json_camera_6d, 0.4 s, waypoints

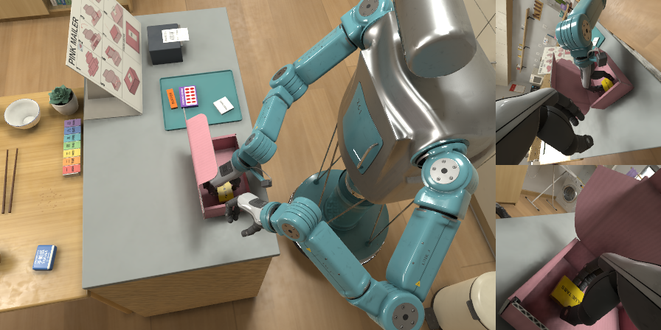R -75 74 1149, -4 45 89, -97 19 -14, 40, tips 15 14 125, 22 69 125, 4 69 125. L -20 146 939, -38 62 69, 57 74 -35, 30, tips 16 -24 125, 21 -69 126, 4 -70 125. Base. Camera 1907, 4 -45 -89
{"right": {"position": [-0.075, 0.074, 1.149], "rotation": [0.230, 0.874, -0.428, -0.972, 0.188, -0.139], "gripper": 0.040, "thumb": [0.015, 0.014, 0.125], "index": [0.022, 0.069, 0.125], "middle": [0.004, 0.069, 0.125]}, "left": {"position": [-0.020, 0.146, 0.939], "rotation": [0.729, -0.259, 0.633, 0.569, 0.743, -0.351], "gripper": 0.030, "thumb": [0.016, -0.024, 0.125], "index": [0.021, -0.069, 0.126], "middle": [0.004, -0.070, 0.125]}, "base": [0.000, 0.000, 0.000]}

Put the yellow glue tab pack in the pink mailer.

{"right": {"position": [-0.076, 0.077, 1.159], "rotation": [0.232, 0.871, -0.434, -0.972, 0.187, -0.143], "gripper": 0.026, "thumb": [0.016, 0.024, 0.124], "index": [0.021, 0.061, 0.124], "middle": [0.004, 0.066, 0.124]}, "left": {"position": [-0.020, 0.146, 0.938], "rotation": [0.729, -0.260, 0.633, 0.569, 0.743, -0.351], "gripper": 0.030, "thumb": [0.016, -0.025, 0.125], "index": [0.021, -0.070, 0.126], "middle": [0.004, -0.070, 0.125]}, "base": [0.000, 0.000, 0.000]}
